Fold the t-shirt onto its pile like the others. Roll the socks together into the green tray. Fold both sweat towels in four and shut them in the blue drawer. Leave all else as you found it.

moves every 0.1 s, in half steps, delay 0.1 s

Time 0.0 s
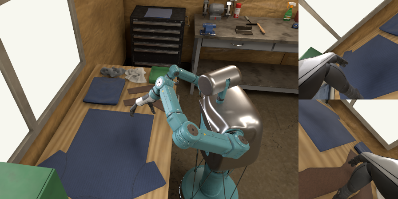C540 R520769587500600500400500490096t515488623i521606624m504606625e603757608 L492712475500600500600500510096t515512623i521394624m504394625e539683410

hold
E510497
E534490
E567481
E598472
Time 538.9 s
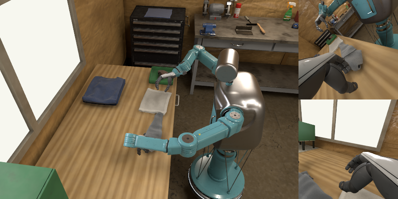C540 R522738562470579446404475516040t515520624i521574625m504574625e595713649 L488773461500600500471500404042t515481624i522425625m504425626e546720427

L503496501500486500500
L501494504500480500500t500502500
L503492503500474500500t500501500
L506492504500472500500t500501500i499499500m500499499e524488466
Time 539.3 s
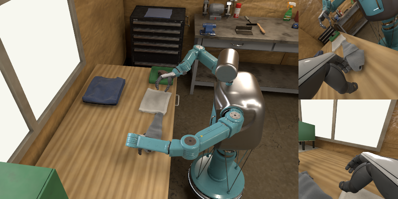C540 R522738562470579446404475516040t515520624i521574625m504574625e595713649 L489772461500600500482500402044t515483624i522424625m504424626e549720423

L506492504501470502500t500501500e527486463
L506494504500470500500i500498500m500498500
L503496503502470499500t500501500
L503494503502470499500t500502500
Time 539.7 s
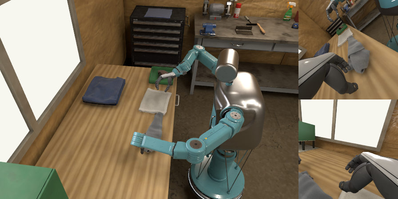C540 R522738562470579446404475516040t515520624i521574625m504574625e595713649 L490770462500600500504500400046t515483624i521423625m504422625e554718416

L506494504500468500500t500501500
L506496504500468500500t500501500i500499500
L506496504501470502500
L506498504500470500500t500501500m500499500
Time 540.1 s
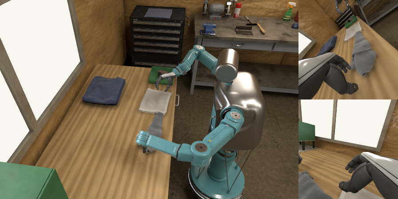C540 R522738563470579446404475516040t515520624i521574625m504574625e595713649 L491769463500600500527500404048t515484624i521422625m504422625e558717411

L506498504500470500500
L504498505500470500500t500501500i500499500
L506500504500470500500e520488485
L506500506500468500500t500501500m500499500
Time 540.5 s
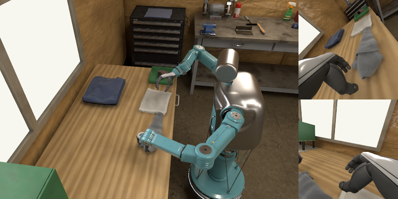C540 R522738562470579446404475516040t515520624i521574625m504574625e595713649 L492769464500600500547500412049t515485624i521421625m504421625e563716407

L506500506500466500500
L506502506500466500500i500499500
L508502506500464500500
L509502507500462500500t500501500m500499500
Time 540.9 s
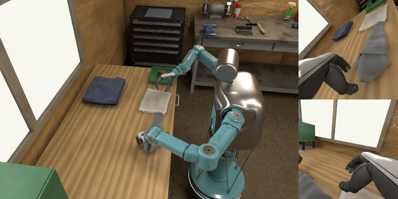C540 R522738563470579446404475516040t515520624i521574625m504574625e595713649 L493769465500600500567500426051t515486624i521420625m504420625e566714405

L507502508502462499500
L507504508502462499500i500499500
L509504507500462500500
L509504507500462500500e497492503
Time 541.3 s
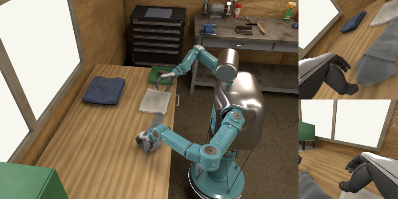C540 R522738562470579446404475516040t515520624i521574625m504574625e595713649 L495770467500600500585500447052t515486624i521420625m504420625e567713404

L507506508500464500500e495492504
L505506507500468500500t501501500e492494507
L506506504500470500500
L506506504500474500500
